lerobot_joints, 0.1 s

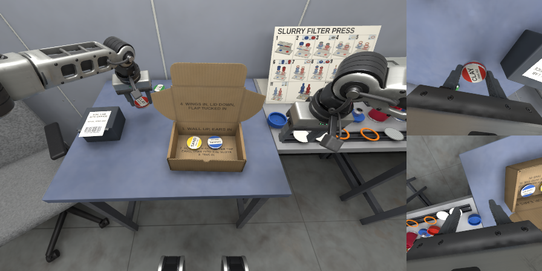R joints 64 64 -70 123 -110 88 -121, 397 -251 151, 18 -1 -98, 3 100 0, 66. L joints 81 29 -96 59 -101 68 -134, 611 232 92, 21 5 -98, -21 98 0, 54. Torso joints 431. Base. Head 0 52. Camera 116 0 517, 62 0 -79, 0 -100 0
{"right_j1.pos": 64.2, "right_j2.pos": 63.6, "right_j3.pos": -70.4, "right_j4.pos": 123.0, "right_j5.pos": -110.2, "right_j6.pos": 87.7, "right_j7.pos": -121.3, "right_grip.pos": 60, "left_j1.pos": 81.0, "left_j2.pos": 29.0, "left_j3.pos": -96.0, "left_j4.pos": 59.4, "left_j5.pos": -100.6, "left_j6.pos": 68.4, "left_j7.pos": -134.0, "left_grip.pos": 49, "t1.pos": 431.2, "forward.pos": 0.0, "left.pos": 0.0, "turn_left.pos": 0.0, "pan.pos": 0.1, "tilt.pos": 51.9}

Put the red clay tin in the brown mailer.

{"right_j1.pos": 64.3, "right_j2.pos": 63.5, "right_j3.pos": -70.4, "right_j4.pos": 123.0, "right_j5.pos": -110.2, "right_j6.pos": 87.8, "right_j7.pos": -121.3, "right_grip.pos": 60, "left_j1.pos": 84.4, "left_j2.pos": 37.0, "left_j3.pos": -96.0, "left_j4.pos": 74.1, "left_j5.pos": -101.3, "left_j6.pos": 71.8, "left_j7.pos": -129.9, "left_grip.pos": 34, "t1.pos": 431.1, "forward.pos": -0.1, "left.pos": 0.0, "turn_left.pos": 0.0, "pan.pos": -0.1, "tilt.pos": 51.7}
